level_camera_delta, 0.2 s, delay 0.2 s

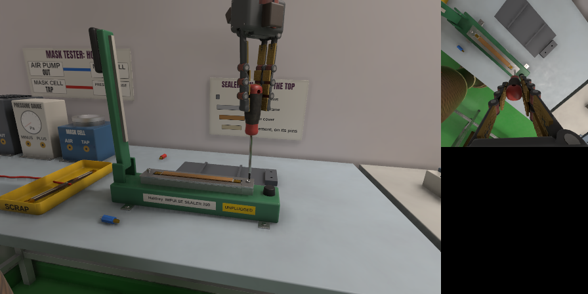R 67 45 484, 1 100 1, 82 -1 57, 31. Base. Camera 296, 1 29 96, 100 -3 0

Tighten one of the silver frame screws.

R503500500499385500469 B500500500
